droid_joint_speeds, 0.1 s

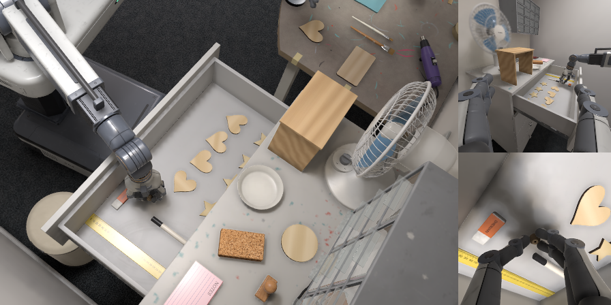R joints 24 81 52 1 -73 -61, 508 -372 34, 13 -5 -99, 79 60 8, 9, tips 0 -16 145, 12 9 146, -12 11 146. L joints 30 91 159 84 -103 0, 624 229 333, 30 -95 -10, -95 -30 0, 126, tips 0 75 145, 12 -74 147, -12 -74 147. Torso joints 565. Camera 733 -658 1195, -6 40 -91, 90 41 12

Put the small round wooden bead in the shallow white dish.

[0.00, 0.02, -0.006, 0.00, -0.02, 0.00, 1.00, 0.000, 0.000, 0.000, 0.000, 0.000, 0.000, 0.000, 0.000, 0.000, 0.00, 0.00, 0.000, 0.00, 0.00, 0.00, 0.00, 0.000, 0.000, 0.000, 0.000, 0.000, 0.000, 0.000, 0.000, 0.000, 0.000]
